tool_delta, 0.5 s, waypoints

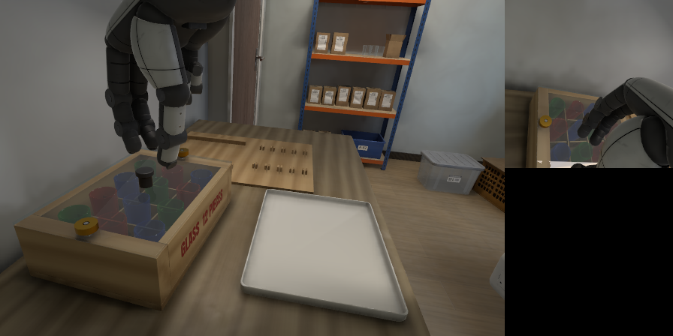R -110 129 336, -2 100 -1, -69 0 72, 38, tips 21 37 177, 34 96 178, 9 96 178, -14 57 94, -30 55 84. Base. Camera 376, 2 42 91, 100 -6 0

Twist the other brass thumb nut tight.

R496496499501499500501t500500500m500500500r500500500l500500500 B500500500
